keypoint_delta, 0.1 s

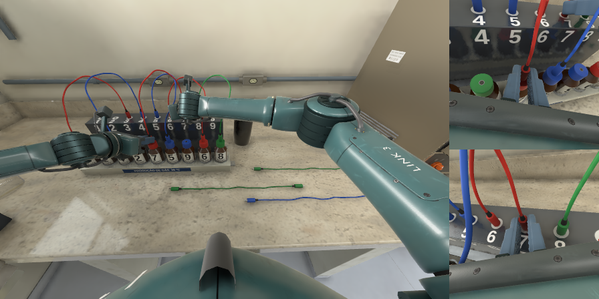R -154 277 529, -32 51 80, 93 0 38, 12. L -266 318 416, 28 50 82, 95 -1 -32, 12. Base. Camera 463, 0 66 75, 100 0 0

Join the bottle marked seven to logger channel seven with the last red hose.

R500498499490498497510498506 L500497500514498497486498506 B500500500
